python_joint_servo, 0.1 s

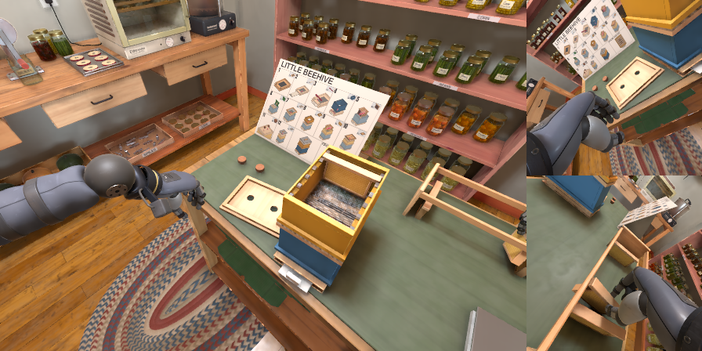R joints 72 91 -100 52 147 -68 -98, 358 -690 899, 0 -2 -100, 76 65 -1, 5, tips 15 32 124, 16 60 126, 6 44 70, -10 40 62, -21 40 56. L joints 69 53 -79 116 64 -55 20, 501 128 934, 0 0 -100, -71 71 0, 24, tips 15 -27 124, 21 -66 125, 4 -66 125, -12 -67 122, -28 -68 109. Torso joints 708. Base. Camera 130 -10 1420, 69 -8 -72, -11 -99 0
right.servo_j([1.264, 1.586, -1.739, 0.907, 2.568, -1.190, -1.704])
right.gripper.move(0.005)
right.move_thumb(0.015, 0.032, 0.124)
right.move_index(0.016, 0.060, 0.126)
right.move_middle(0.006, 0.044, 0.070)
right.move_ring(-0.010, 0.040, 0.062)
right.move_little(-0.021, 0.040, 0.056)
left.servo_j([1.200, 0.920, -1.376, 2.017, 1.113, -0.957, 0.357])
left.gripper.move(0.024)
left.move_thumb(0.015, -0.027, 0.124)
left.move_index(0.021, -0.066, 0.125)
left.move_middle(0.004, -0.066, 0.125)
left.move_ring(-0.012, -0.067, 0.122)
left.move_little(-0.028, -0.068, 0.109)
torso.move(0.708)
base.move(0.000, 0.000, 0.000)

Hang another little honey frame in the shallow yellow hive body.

right.servo_j([1.281, 1.666, -1.712, 1.037, 2.522, -1.107, -1.694])
right.gripper.move(0.000)
right.move_thumb(0.016, 0.044, 0.121)
right.move_index(0.018, 0.047, 0.122)
right.move_middle(0.006, 0.044, 0.067)
right.move_ring(-0.010, 0.040, 0.059)
right.move_little(-0.021, 0.040, 0.054)
left.servo_j([1.199, 0.923, -1.376, 2.020, 1.112, -0.956, 0.357])
left.gripper.move(0.023)
left.move_thumb(0.015, -0.028, 0.124)
